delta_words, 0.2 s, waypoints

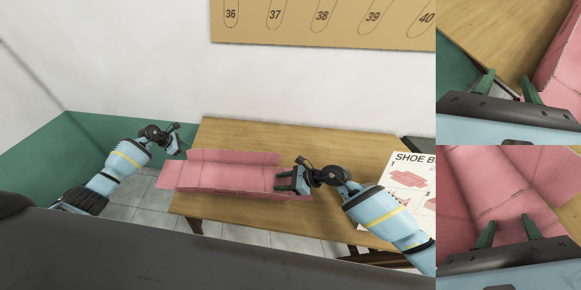R 261 577 303, -61 74 28, 42 0 91, 56. L -146 565 477, 63 74 23, 33 1 -94, 55. Base. Camera 594, 0 74 67, 100 0 0

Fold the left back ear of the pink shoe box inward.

R down 6 tipaway 0 open 1 L right 42 down 1 near 61 cw 15 close 4 B500500500
